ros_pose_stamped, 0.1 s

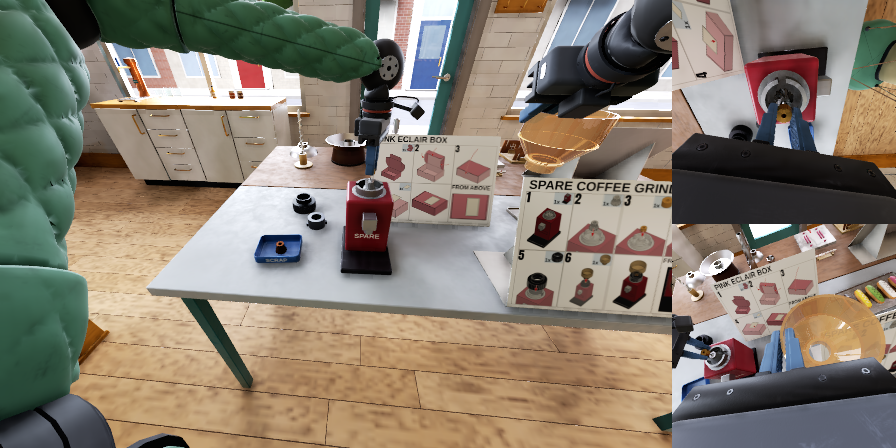R 627 -216 400, 80 3 -60, 3 -100 0, 7. L 690 50 254, 0 0 -100, -99 15 0, 19. Camera 147 18 479, 78 18 -60, 22 -98 0
right_pose: {position: {x: 0.6270, y: -0.2163, z: 0.3997}, orientation: {x: -0.895, y: -0.015, z: -0.446, w: 0.009}}
right_gripper: {position: 0.0065}
left_pose: {position: {x: 0.6901, y: 0.0499, z: 0.2539}, orientation: {x: 0.652, y: -0.758, z: -0.001, w: 0.000}}
left_gripper: {position: 0.0195}

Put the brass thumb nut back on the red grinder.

right_pose: {position: {x: 0.6266, y: -0.2167, z: 0.4000}, orientation: {x: -0.895, y: -0.016, z: -0.447, w: 0.008}}
right_gripper: {position: 0.0000}
left_pose: {position: {x: 0.6899, y: 0.0494, z: 0.2427}, orientation: {x: 0.652, y: -0.758, z: -0.001, w: 0.000}}
left_gripper: {position: 0.0000}
